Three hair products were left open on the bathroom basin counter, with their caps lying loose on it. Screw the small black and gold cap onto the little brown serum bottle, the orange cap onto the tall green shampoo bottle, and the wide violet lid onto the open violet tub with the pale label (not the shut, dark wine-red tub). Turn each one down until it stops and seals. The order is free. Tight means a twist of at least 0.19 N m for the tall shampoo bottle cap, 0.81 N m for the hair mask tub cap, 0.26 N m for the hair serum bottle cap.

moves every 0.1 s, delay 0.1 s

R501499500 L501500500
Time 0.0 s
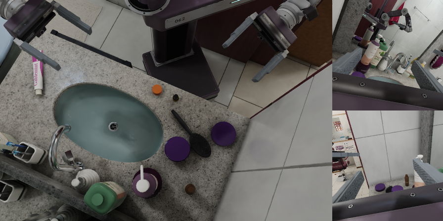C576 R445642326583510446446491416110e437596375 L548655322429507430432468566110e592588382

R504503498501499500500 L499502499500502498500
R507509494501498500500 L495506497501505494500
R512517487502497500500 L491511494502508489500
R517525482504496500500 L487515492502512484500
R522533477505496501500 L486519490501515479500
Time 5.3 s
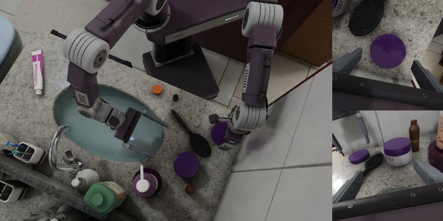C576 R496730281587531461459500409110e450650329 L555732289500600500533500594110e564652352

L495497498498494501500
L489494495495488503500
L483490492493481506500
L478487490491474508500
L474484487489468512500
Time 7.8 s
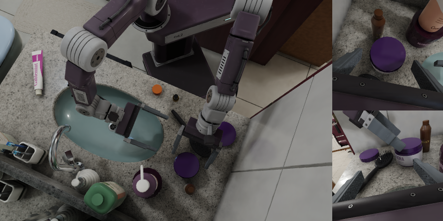C576 R498728289591528470468501405110e449650330 L520727264475579444409500541110e555642358

R507485544499483496500 L496514490
R509485541499483496500 L497510493
R512488535499484497500 L498507496500500500470
R516493525499487498500 L500503498
R518497515499492499500
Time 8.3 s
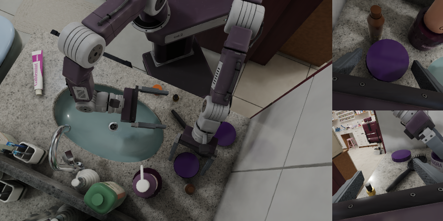C576 R503721310598521498498501400110e449647331 L518734260475579444409500541092e553654354

R516499508
R511500505500498500500
R506500503
R502500501 L501497501
L500491501
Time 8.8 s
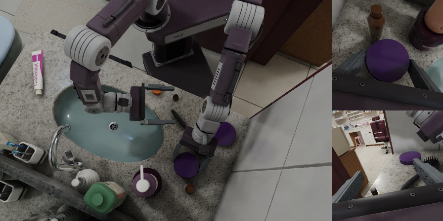C576 R508721312598521502502500400110e452647329 L518734260475579444409500541091e553654354

L500483502
R501499502 L501473506499503501500
L503468511500507501500
L507470518500512500500
L511476526500516500500
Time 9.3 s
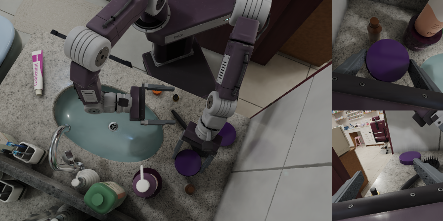C576 R508721312598521502502500400110e452647329 L519723262471579446412500548091e555646356

L515483534500518500500
L516488540500520500500
L515493547500521500500
L513496552500520500500
L508499551501519500500
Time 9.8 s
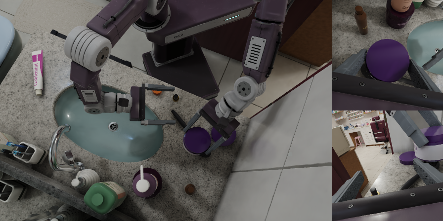C576 R508721312598521502502500400110e452647329 L527716285453579460436501577091e567626364

L502501548501517500500
L497503542500515500500
L494503537500513500500
L494502531501511500500
L495502526501509500500
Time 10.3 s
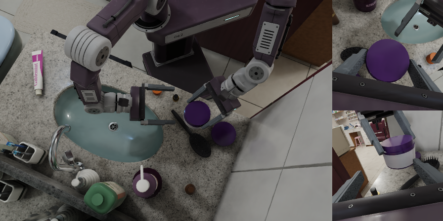C576 R508721312598521502502500400110e452647329 L526717304445579473456501590091e569620369

L496501520500506501500
L497500514500504501500
L498499508
L500499504500501500500
hold
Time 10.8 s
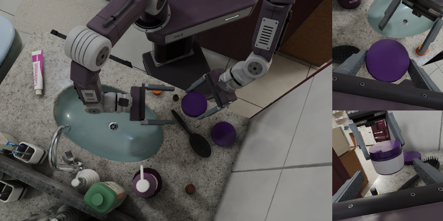C576 R508721312598521502502500400110e452647329 L524718311442579478464500593091e569619371

hold
hold
R509500501
R519502502
R529505502
R535506502
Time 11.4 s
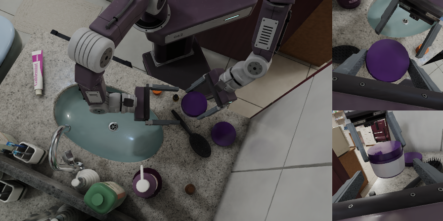C576 R514722312598521502502500400110e454647328 L524718311443579478464500593091e569619371

R534506502
R529505503
R521504502
R514502502500501500470
R507501502
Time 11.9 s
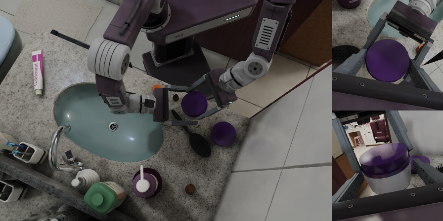C576 R529726312598521502502500400110e465648323 L524718311443579478464500593091e569619371

R503500502
hold
L499498501500500501519
hold
hold
hold
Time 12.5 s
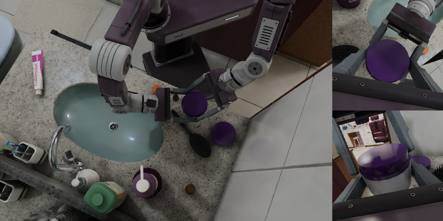C576 R530726312598521501501501400089e466649322 L524718311442579478464500593109e569619371

R500498501 L502499501
L506493503
L511486505
L517477508499501499500
L522471508498504497500
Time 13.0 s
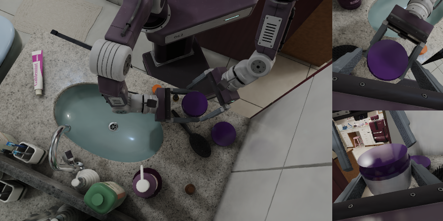C576 R530726312598521501501501400089e466649322 L526715312442579478464500593110e570617372

L523474502496514490500
L524483492493524482500
L523496481494530477500
L521507474497530476500
L522514470500525476500
